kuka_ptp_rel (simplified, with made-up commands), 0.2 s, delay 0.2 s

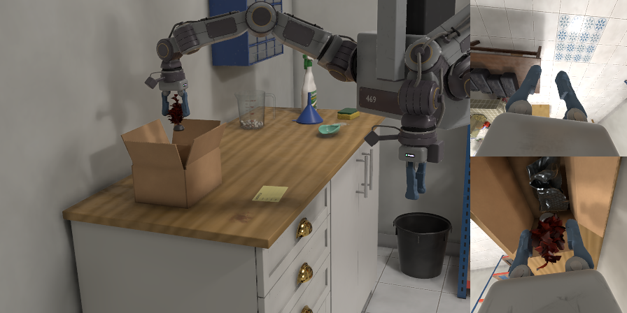R joints 131 33 -8 54 38 -66 81, 425 -518 237, -1 1 -100, 54 -84 -1, 52. L joints 156 32 13 124 40 -29 -90, 328 281 194, -1 0 -100, -93 -37 1, 24. Torso joints 588. Base. Camera 1191 1025 592, -51 -82 -28, -84 54 -5

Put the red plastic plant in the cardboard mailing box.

R: PTP_REL {A1 -0.05, A2 0.06, A3 0.10, A4 0.11, A5 -0.02, A6 0.18, A7 0.05}
R: GRIP(48.4)
